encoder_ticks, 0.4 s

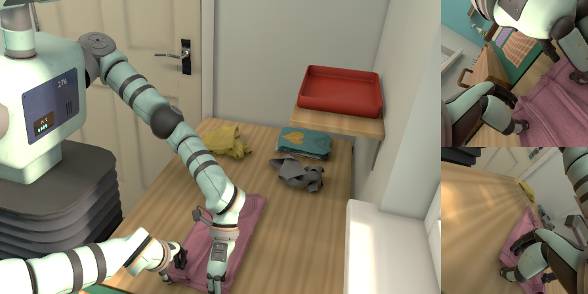R joints 56 56 -70 102 96 -41 -31, 458 -117 14, 15 4 -99, 8 99 6, 33, tips 12 17 104, 17 62 105, 3 63 105. L joints 75 -1 -54 31 92 -59 -39, 573 -119 14, 14 6 -99, -9 99 5, 33, tips 12 -17 105, 18 -62 105, 3 -62 106. Torso joints 228. Base. Camera 728 -653 723, -25 82 -52, 95 31 2
2683,2688,1248,3205,3138,1587,1697,33,12,17,104,17,62,105,3,63,105,2901,2036,1436,2406,3098,1378,1608,33,12,-17,105,18,-62,105,3,-62,106,228,0,0,2048

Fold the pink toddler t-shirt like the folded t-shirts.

2683,2684,1247,3198,3140,1586,1694,23,13,27,103,18,57,104,3,59,105,2901,2035,1437,2399,3099,1379,1601,29,13,-20,104,17,-60,105,3,-60,106,227,0,0,2048
